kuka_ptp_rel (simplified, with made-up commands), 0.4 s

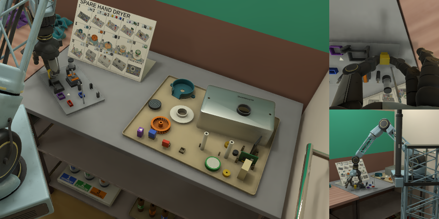R joints -44 45 30 107 -34 35 -5, 308 595 895, -2 4 -100, -16 99 4, 18, tips 0 -21 174, 30 95 176, 0 21 177, -30 95 176. Torso joints 552. Base. Camera 196 -561 1823, 37 59 -72, 89 -44 9

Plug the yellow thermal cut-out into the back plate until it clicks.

PTP_REL {A1 0.38, A2 -0.88, A3 0.55, A4 0.18, A5 0.53, A6 0.66, A7 -0.34}
GRIP(20.7)
SET_thumb({thumb_x 0.0, thumb_y -28.9, thumb_z 12.3})
SET_middle({middle_x 0.0, middle_y 43.3, middle_z 21.3})
